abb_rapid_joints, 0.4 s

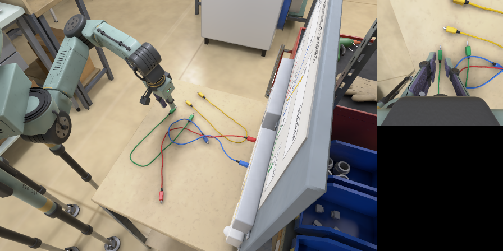R joints -68 106 69 127 -101 -99 -99, 623 42 63, 20 15 -97, 62 -79 1, 20. Torso joints 617. Base. Camera 569 -545 716, 12 58 -81, 96 -26 -4
MoveAbsJ [-68.5,105.5,68.9,126.5,-101.0,-98.9,-98.8], vmax, fine, tool0;
g_MoveTo 20.3;
Set_torso [616.7];
Set_base [0.0,0.0,0.0];

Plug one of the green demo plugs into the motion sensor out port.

MoveAbsJ [-68.2,105.1,69.6,126.2,-101.2,-99.0,-98.3], vmax, fine, tool0;
